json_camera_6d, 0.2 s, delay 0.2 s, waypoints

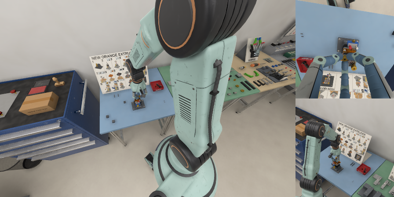R -58 -17 673, 0 57 82, -99 -10 7, 10, tips 0 -13 146, 12 7 146, -11 7 145. Base. Camera 678, 0 -58 -82
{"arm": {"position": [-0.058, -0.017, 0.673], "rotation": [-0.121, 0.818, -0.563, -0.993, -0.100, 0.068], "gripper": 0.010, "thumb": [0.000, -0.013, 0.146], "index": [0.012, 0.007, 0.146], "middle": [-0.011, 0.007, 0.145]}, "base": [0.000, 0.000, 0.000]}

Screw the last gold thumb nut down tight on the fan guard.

{"arm": {"position": [-0.058, -0.017, 0.672], "rotation": [-0.851, 0.431, -0.300, -0.525, -0.700, 0.484], "gripper": 0.000, "thumb": [0.000, -0.008, 0.143], "index": [0.004, 0.003, 0.142], "middle": [-0.005, 0.002, 0.141]}, "base": [0.000, 0.000, 0.000]}
